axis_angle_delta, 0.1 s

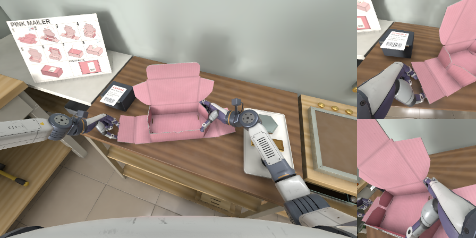R 562 -80 57, -12 90 -42, 99 6 -15, 96, tips 15 -36 106, 21 130 107, 4 131 108, -12 131 104, -31 125 83. L 509 270 22, -14 -63 -76, -99 2 16, 27, tips 15 -17 124, 15 -76 126, 6 -44 74, -10 -40 66, -21 -39 60. Base. Head 0 55. Camera 121 1 657, 58 0 -81, 0 -100 0

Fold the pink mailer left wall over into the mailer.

right position: -0.1 0.1 -0.5; rotation: 0.16 -0.94 0.29 0.7; thumb: -0.9 0.4 0.2; index: 0.1 -0.2 0.2; middle: 0.0 -0.1 0.0; ring: 0.0 0.0 0.0; little: 0.0 0.0 0.0
left position: 0.1 -1.7 2.5; rotation: 0.22 -0.76 -0.61 4.5; gripper: 2.8; thumb: 0.0 0.0 0.0; index: 0.0 -0.1 0.0; middle: 0.0 0.0 0.1; ring: 0.0 0.1 0.0; little: 0.0 0.0 0.1
base: 0.0 0.0 0.0
